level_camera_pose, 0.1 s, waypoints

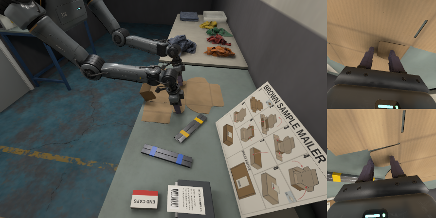R 87 591 632, 27 96 4, 14 -7 99, 46. L 118 587 883, 25 95 -19, 13 17 98, 44. Base. Camera 1394, 0 69 73, 100 0 0
R522648408527596504514493599046 L529647471525595481513517598044 B500500500

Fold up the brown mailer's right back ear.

R522641413527596505513492599044 L528650471523595481513517598044
